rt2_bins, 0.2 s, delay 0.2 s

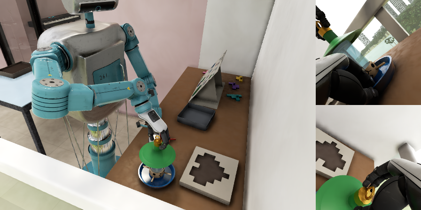R 495 -179 198, 0 1 -100, 96 -27 0, 40, tips 15 19 124, 23 74 125, 7 74 125. L 450 -116 21, 28 -42 -87, -48 72 -50, 0, tips 16 -42 123, 21 -55 125, 6 -55 125. Base. Camera 767 -711 757, -38 74 -55, 88 47 3

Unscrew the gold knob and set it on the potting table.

0 128 128 128 127 129 38 149 128 128 128 128 128 128 128 128 128 128 128 128 128 128 128 255 128 128 128 128 128 128 128 127 129 128 128 128
